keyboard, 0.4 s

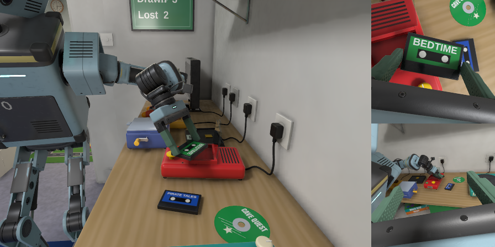R -593 -58 342, 95 7 32, 32 -8 -94, 110. L 2 251 544, 47 83 -30, -54 0 -84, 99. Camera 366, 0 33 94, 100 0 0

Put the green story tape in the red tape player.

L> d1 f2 w30 q16 x3
